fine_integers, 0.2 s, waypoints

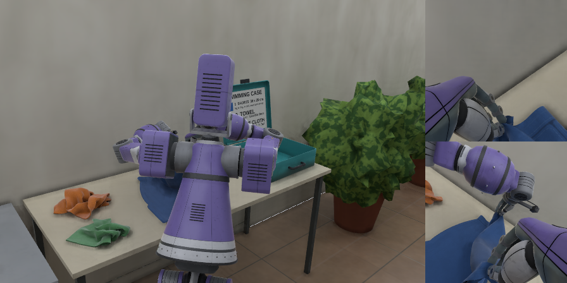R 397 140 273, 1 1 -100, 66 75 1, 0, tips 17 44 122, 22 59 125, 5 60 125, -12 55 122. L 627 402 143, 1 1 -100, -66 -75 -2, 0, tips 17 -45 122, 25 -58 126, 4 -54 124, -12 -50 122. Base. Camera -1209 -222 922, 93 15 -33, 17 -98 3
39727,14023,27297,11137,29361,236,46,1708,4380,12195,2233,5852,12500,471,6001,12463,-1216,5473,12162,62696,40199,14296,-29245,10985,-139,0,1674,-4485,12221,2518,-5759,12582,386,-5366,12418,-1215,-5021,12203,0,0,0

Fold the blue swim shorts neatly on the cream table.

40973,12709,27297,11136,29364,236,7,1897,6741,10978,2021,4100,11758,489,5131,12070,-1217,5467,12164,62998,39800,14396,-29244,10983,-137,0,1869,-6910,10883,1989,-3778,11703,446,-4659,12049,-1216,-5013,12204,3,-3,0
